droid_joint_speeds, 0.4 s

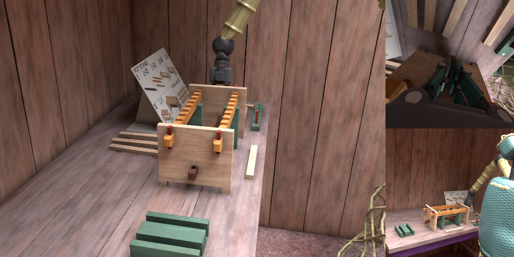R joints 129 25 2 102 -2 -29 78, 727 -330 115, 2 29 -96, -100 6 0, 9. Torso joints 726. Base. Camera 610 1066 621, 14 -91 -40, -99 -16 0

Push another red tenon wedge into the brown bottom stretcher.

[-0.05, 0.02, 0.02, -0.02, 0.01, 0.01, -0.02, 1.00, 0.000, 0.000, 0.000, 0.000]
